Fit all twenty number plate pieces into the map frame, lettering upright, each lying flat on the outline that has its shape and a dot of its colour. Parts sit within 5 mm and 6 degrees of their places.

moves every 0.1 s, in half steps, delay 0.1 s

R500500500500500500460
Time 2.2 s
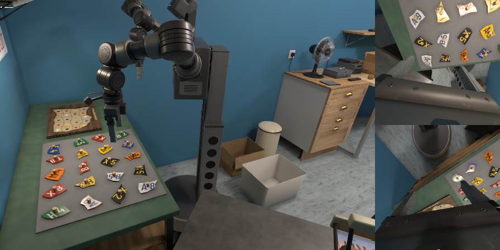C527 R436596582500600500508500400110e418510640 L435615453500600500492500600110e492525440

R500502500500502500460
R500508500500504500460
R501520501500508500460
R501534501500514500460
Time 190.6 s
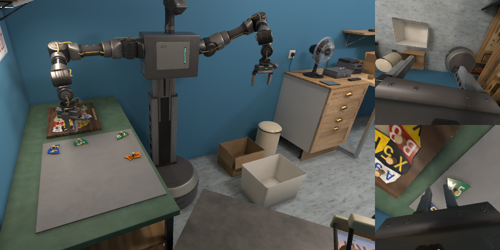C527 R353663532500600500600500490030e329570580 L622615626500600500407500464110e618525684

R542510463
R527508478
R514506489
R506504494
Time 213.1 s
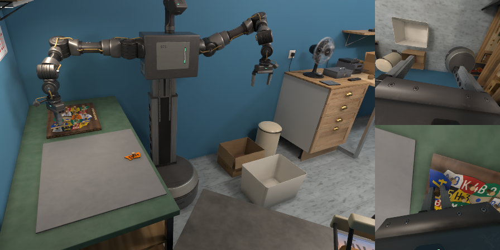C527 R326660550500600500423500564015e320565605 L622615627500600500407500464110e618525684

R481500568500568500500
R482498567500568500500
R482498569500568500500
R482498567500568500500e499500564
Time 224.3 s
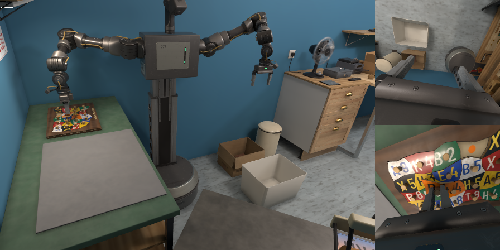C527 R320659585501600500459500591015e319558637 L622615627500600500407500464110e618525684

R413504563499480501500e507490532
R433512549501484501500e504498521
R451520536501488501500
R468532522500492500500
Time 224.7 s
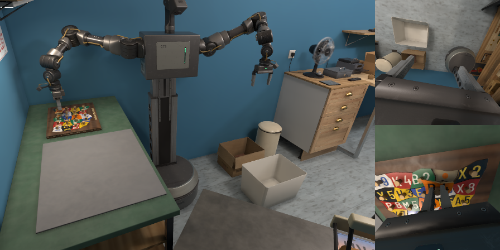C527 R302660599500600500447500585015e321555645 L622615627500600500407500464110e618524684

R482534513500494500500
R493530504
R499520501
R500510500
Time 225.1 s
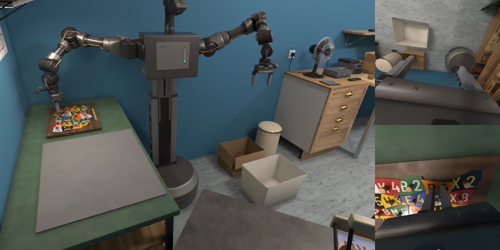C527 R297667602500600500443500582015e321559644 L622615627500600500407500464110e618525684

R500504500
hold
hold
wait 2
R501502499
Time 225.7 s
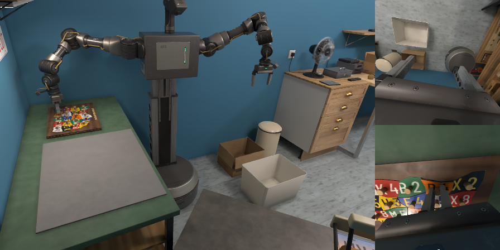C527 R297668602500600500443500582015e320560644 L622615627500600500407500464110e618525684

R501508499
R500512500
R500512500
R500510500
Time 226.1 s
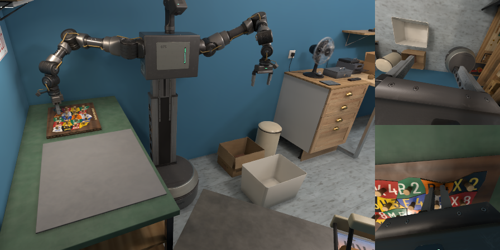C527 R297670602500600500443500582015e320561643 L622615627500600500407500464110e618525684

hold
hold
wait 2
R500502500500500500515
hold
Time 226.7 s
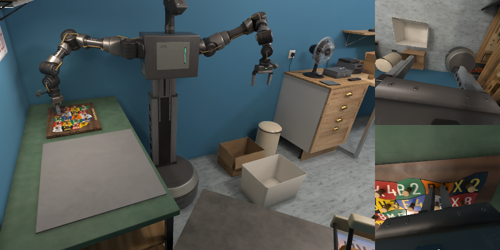C527 R297671602500600500443500582015e320561643 L622615627500600500407500464110e618525684

hold
hold
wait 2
R500490500
R500478500
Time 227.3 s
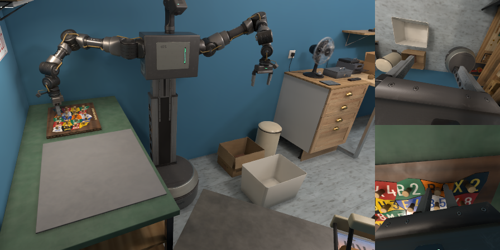C527 R297671602500600500443500582030e320561643 L622615627500600500407500464110e618525684

R500460500
R504448501
R518436504e510464527
R540430505500500500530
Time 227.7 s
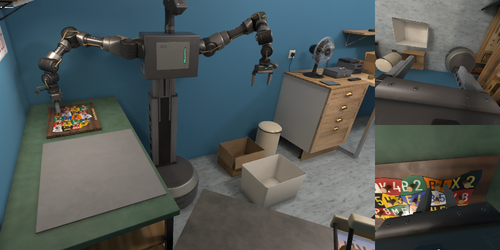C527 R298664602500600500443500582030e321556645 L622615627500600500407500464110e618524684

R569430509
R593434513500500500540
R605442516500500500540
R605452516501500499540e519470535
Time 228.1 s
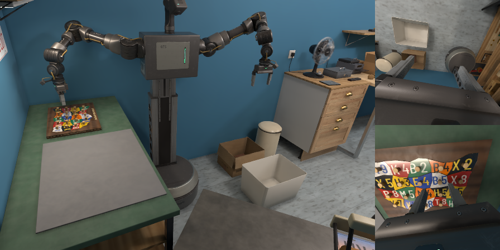C527 R310650603499600500443500582059e325547653 L621615627500600500407500464110e618524684

R591464513500500497536
R571476511
R547486507
R530492504
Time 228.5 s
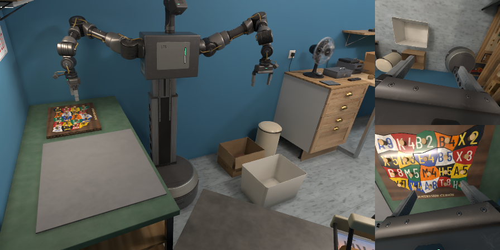C527 R329642606499600500443500582110e328541659 L622615627500600500407500464110e618524684

R516496501
hold
hold
hold
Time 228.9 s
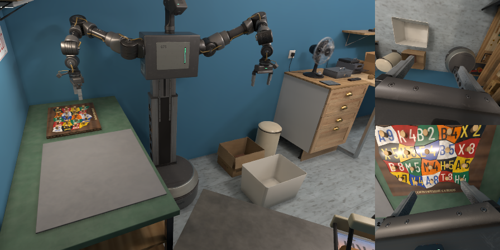C527 R332641606500600500443500582110e329541659 L622615627500600500407500464110e618524684

hold
hold
hold
hold
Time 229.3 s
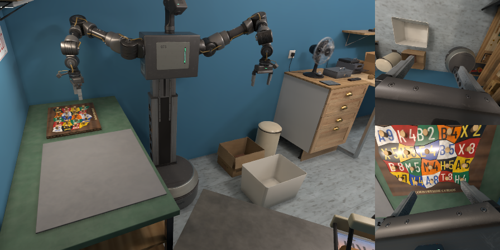C527 R332641606500600500443500582110e328541659 L622615627500600500407500464110e618524684

hold
hold
hold
hold
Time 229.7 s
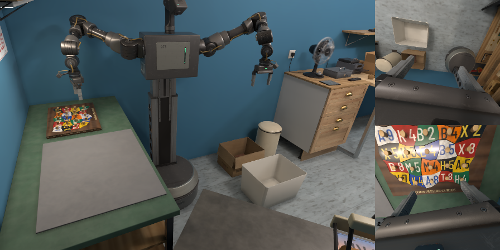C527 R332641606500600500443500582110e328541659 L622615627500600500407500464110e618524684

done
